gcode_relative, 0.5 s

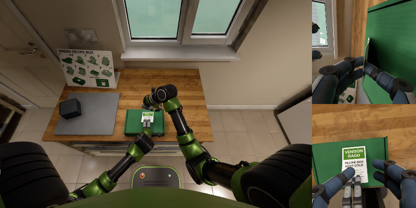R 483 22 1036, 17 0 -98, 0 -100 0, 29, tips 0 -24 146, 12 22 147, -12 23 147. L 430 55 957, 91 1 -41, -41 1 -91, 0, tips 0 6 144, 12 -5 146, -12 -5 146. Base. Head 0 60. Camera 99 0 1756, 50 0 -87, 0 -100 0

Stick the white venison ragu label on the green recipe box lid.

T2 G91 G1 X-0.1 Y8.3 Z-12.4 A-0.5 B0.1 C-1.8 S0.0
T2 M100 (thumb) 0.0 21.6 10.5
T2 M100 (index) 0.0 -22.4 12.5
T2 M100 (middle) 0.0 -23.0 13.0
